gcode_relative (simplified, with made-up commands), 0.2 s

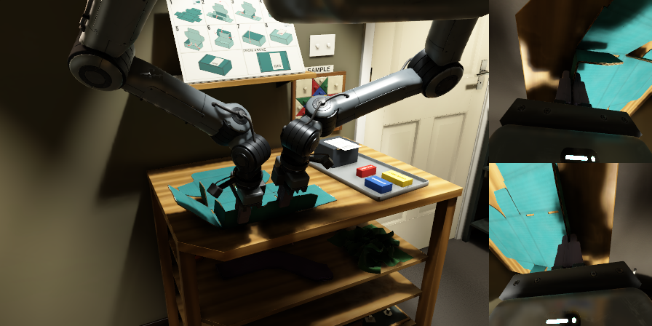R 322 -36 859, 35 1 -94, -94 2 -35, 2. L 332 79 837, 34 -1 -94, 94 -1 34, 7. Base. Camera -427 384 1308, 86 -36 -37, -40 -92 -3

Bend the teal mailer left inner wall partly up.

T1 G91 G1 X0.0 Y0.0 Z0.0 A-0.2 B0.0 C0.2 S0.0
T2 G91 G1 X0.0 Y0.0 Z0.0 A0.0 B0.0 C0.0 S0.0
